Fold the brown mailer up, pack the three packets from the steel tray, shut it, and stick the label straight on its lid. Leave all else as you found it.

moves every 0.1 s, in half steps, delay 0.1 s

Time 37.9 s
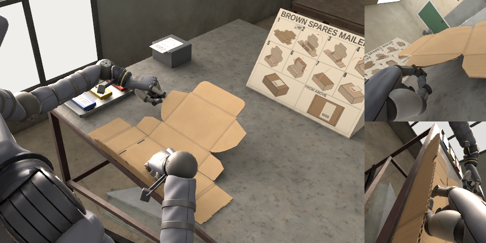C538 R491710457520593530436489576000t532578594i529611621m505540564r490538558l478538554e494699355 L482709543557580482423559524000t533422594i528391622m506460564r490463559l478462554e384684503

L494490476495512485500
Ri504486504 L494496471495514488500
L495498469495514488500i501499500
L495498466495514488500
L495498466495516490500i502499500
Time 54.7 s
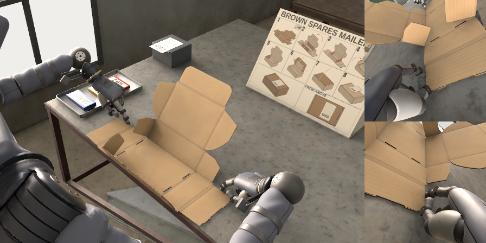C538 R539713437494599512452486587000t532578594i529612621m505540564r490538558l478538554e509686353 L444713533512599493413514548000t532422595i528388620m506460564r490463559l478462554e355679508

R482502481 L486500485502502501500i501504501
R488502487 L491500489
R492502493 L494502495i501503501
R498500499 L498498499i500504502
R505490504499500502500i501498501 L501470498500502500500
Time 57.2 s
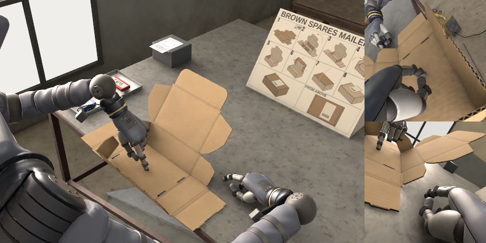C538 R541716447468589533463457582000t532578594i529610621m505540564r490538558l478538554e507687365 L467709481506599508423500564000t532422595i529389621m506460564r490463559l478462554e373685504

hold
hold
L501516498i500502501
R497500503 Li500503501
R476494516
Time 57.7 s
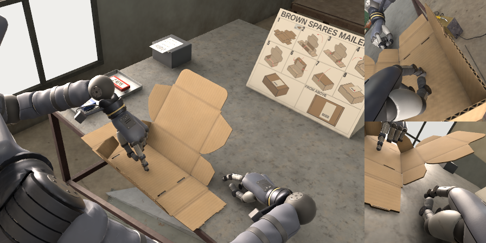C538 R540716447468589533463457582000t532578594i529610621m505540564r490538558l478538554e507687365 L467710481508599507423502564000t532422595i529389621m506460564r490463559l478462554e372686504

R455488525
R456488520 Li499503501
R468488507
R468482485
R462474467
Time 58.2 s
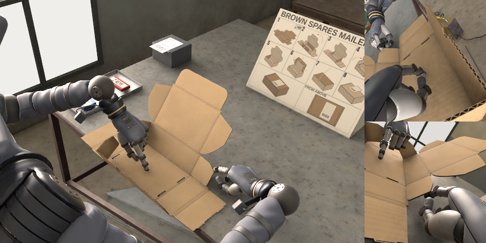C538 R530712449469589533463457582000t532578594i528610621m505540564r490538558l478538554e503692361 L467710481508599506423502564000t532422595i529389621m506460564r490463559l478462554e372686504

R451474471504502495500
R445478484506504490500i501500500 Li499503501
R442486500509504484500
R444494515510504479500 Li500503502
R451500529511506478500i502501500 Li500504502
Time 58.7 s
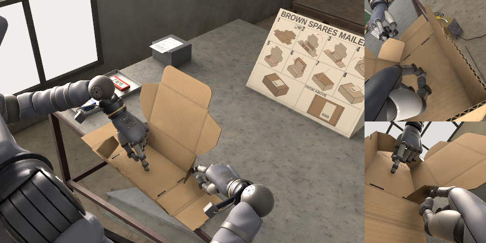C538 R516707447481590539461457581000t532578594i528609622m505540564r490538558l478538554e495697349 L467710481508599506423502564000t532422595i529390621m506460564r490463559l478462554e372686504

R463504537510506479500
R476510540510504482500
R487514539509504484500
R495516533i501502499
R502514525i500502499
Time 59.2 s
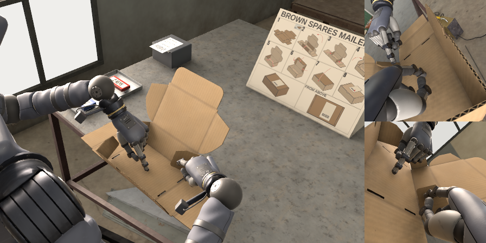C538 R510709457496589546457457579000t532578594i530610622m505540564r490538558l478538554e489701351 L467710481508599506423502564000t532422595i529390621m506460564r490463559l478462554e372686504

R503510515
Ri499500500
hold
Ri499499500
Li500504502
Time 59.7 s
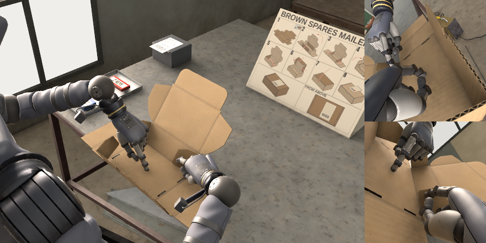C538 R510710458496588546457457579000t532578594i529611621m505540564r490538558l478538554e489702353 L467710481508599506423502564000t532422595i529390621m506460564r490463559l478462554e372686504

Ri499499500
Li499505502
R503500497 Li500504501
R507492477498498506500 Li500503501
R508486454495496509500i499499501 Li500504501
R500490442495496509500
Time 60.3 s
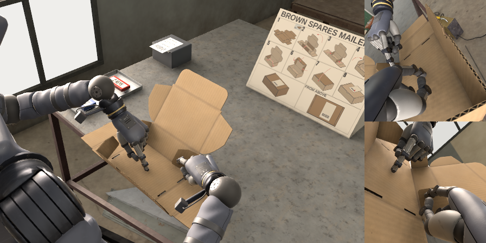C538 R510709455494589545458456579000t532578594i529610621m505540564r490538558l478538554e490700349 L467710481508599506423502564000t532422595i529390621m506460564r490463559l478462554e372686504

R494500439496496507500e490498454 Li499505501
R501502435i501500500e484498449
R512500425501500498500
R515500415 Li499506502
R509504410500502497500
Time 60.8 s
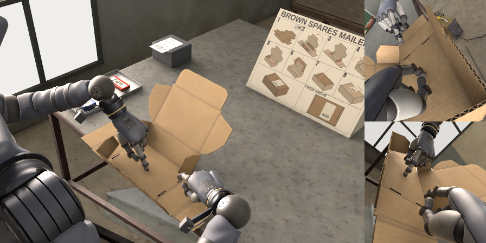C538 R511708436491589545457456579000t532578594i529610622m505540564r490538558l478538554e486698333 L467710481508599506423502564000t532422595i529390621m506460564r490463559l478462554e372686504

R499508409500502497500
R487510412501500498500 Li500506503
R470512424
R456514441500500500500
R446514459 Li500505502
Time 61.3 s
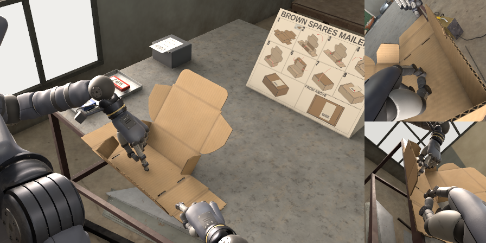C538 R507710413493589546457456579000t532578594i529610622m505540564r490538558l478538554e472695314 L467710481508599506423502564000t532422595i529390621m506460564r490463559l478462554e372686504

R444514476
R452508501
R463500524
R484496531
R504492532
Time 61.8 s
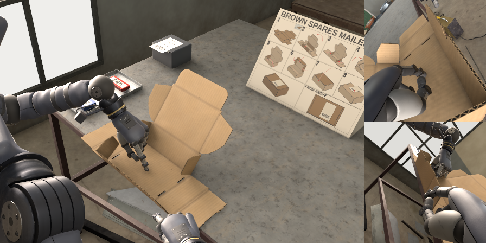C538 R494711411493589545457456579000t532578594i529610622m505540564r490538558l478538554e465695312 L467710481508599506423502564000t532422595i529390621m506460564r490463559l478462554e372686504

R525488538e539514534
R543486545e553514546
R539490555496496505500e565510556
R526494562494490510500i499500500
R509500566490484518500
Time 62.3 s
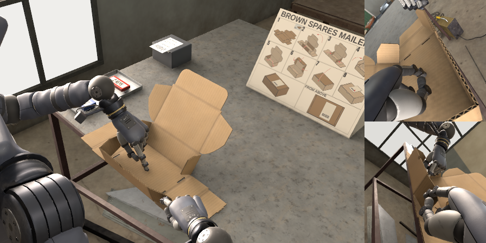C538 R501708423490589544456457579000t532578594i530609622m505540564r490538558l478538554e480698325 L467710481508599507423502564000t532422595i529390622m506460564r490463559l478462554e372686504

R493506566489480522500
R480508557486480522500i499502499
R471508543487482521500
R464510530490484518500i499503499
R463514518490486515500
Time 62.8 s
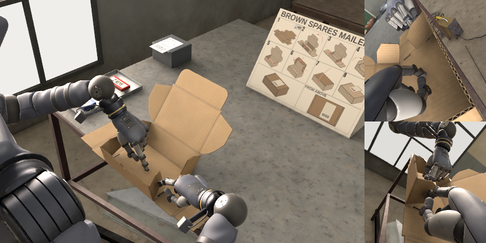C538 R496709437466589530451456575000t532578594i528609622m505540564r490538558l478538554e490699342 L467710481508599506423502564000t532422595i529390621m506460564r490463559l478462554e372686504

R467514508i500502499
R473512501
R486506498500500500500i501500500
hold
R502502501i502499500 Li499506501
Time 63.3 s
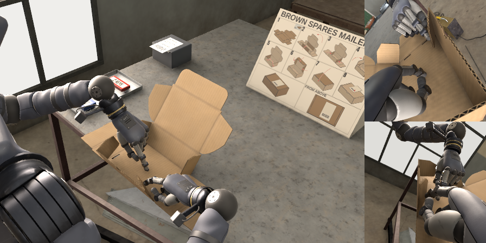C538 R489712438460588525449457575000t532578594i528611621m505540564r490538558l478538554e489700343 L467710481508599506423502564000t532422595i529390621m506460564r490463559l478462554e372686504

hold
hold
Li499507502
Ri500499501
R506500500i500498501
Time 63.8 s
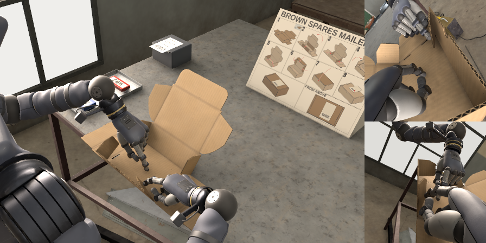C538 R489712438460588525449457575000t532578594i529611621m505540564r490538558l478538554e489700343 L467710481508599506423502564000t532422595i529390620m506460564r490463559l478462554e372686504

R526492494504506495500
R551484486508512488500 Li500507503
R558484473510514482500
R557488465511516481500
R564490463510514479500i500501500
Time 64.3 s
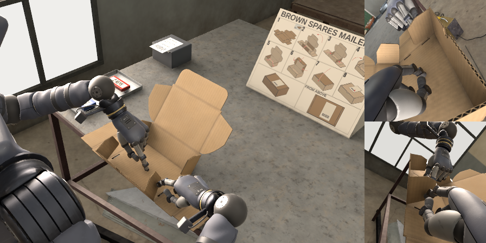C538 R501709433474590535452457577000t532578594i529609621m505540564r490538558l478538554e489698336 L467710481508599506423502564000t532422595i529390621m506460564r490463559l478462554e372686504

R570490468504508480500
R547494482500504487500
hold
Li499506503
hold
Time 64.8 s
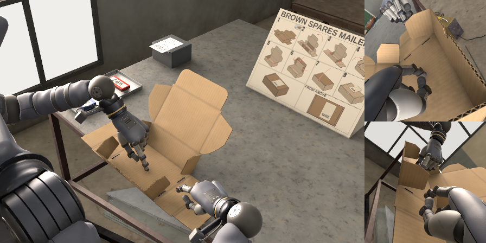C538 R511707429484591538451460578000t532578594i529610621m505540564r490538558l478538554e491695332 L467710481508599506423502564000t532422595i529390621m506460564r490463559l478462554e372686504

hold
Li500506502
R508504478504504498500 L499502502
R518508436510514495500e452502443 L497478500
R524510407514520493500e428502424 L504454495505500504500i500505502
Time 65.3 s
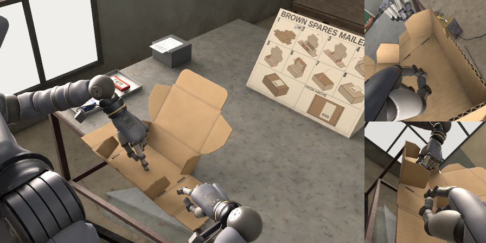C538 R513708423488590541454458579000t532578594i529610621m505540564r490538558l478538554e486695326 L467708481506600507423500564000t532422595i529394623m506460564r490463559l478462554e373685504

R523510401515522492500 L515440489498502499500i500499500
R519516411515520492500 L528440482494502495500i500496498
R515526428514520493500 L542444476488504492500i500496498
R507538443512520495500 L554456465485506493500
R501546456511518494500 L563472454488506495500i500498499
